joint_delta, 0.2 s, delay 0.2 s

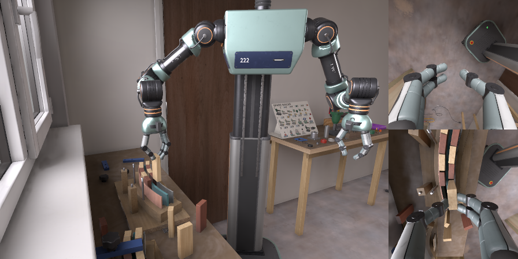R joints -14 52 114 52 -92 -108, 352 -405 1013, -3 3 -100, -59 80 4, 11, tips 0 -15 145, 12 13 147, -12 13 147. L joints -19 27 131 27 -108 59, 305 298 1018, 0 0 -100, -75 -66 1, 23, tips 0 21 145, 12 -19 146, -12 -19 146. Torso joints 911. Base. Camera 1169 -206 1320, -97 -7 -25, -7 100 -1

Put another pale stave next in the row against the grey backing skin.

R502477486479500483489t500517492i500486495m500486494 L500500500500500500501t500501500i500500500m500500500 B500500500
